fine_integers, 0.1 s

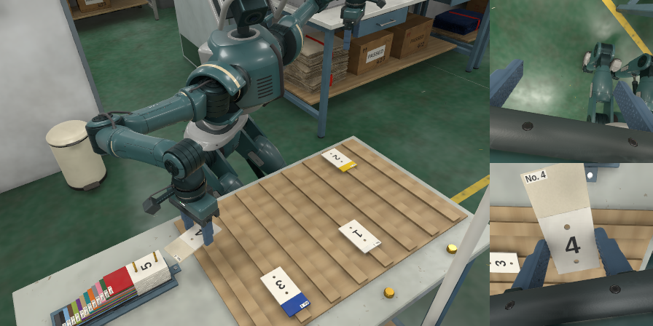R 220 -583 923, 0 -1 -100, -97 26 0, 55. L 273 359 1014, 0 1 -100, 1 -100 -1, 110. Base. Camera 609 -1002 1570, -40 66 -63, 88 48 -6
22038,-58272,92297,19053,-24886,49,5477,27336,35912,101360,-31348,-122,-77,11000,0,0,0

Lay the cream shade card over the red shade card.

17866,-62864,92348,17486,-25942,72,4479,27340,35918,101385,-31345,-123,-80,11000,-1,1,0
